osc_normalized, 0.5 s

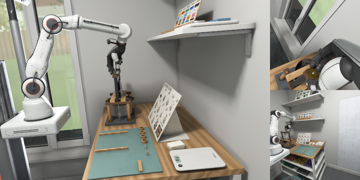R 503 264 384, 0 0 -100, -55 84 0, 34, tips 22 38 177, 34 94 178, 9 94 178, -14 57 94, -30 56 84. Base. Camera 589 -1141 554, 3 98 -21, 100 -5 -8

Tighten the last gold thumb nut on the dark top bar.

[0.000, 0.000, 0.000, 0.000, 0.000, 0.000, 0.75, -0.004, 0.052, 0.000, 0.000, -0.064, 0.000, 0.000, -0.052, 0.001, 0.000, 0.000, 0.000, 0.000, 0.000, 0.000, 0.000, 0.000, 0.000]
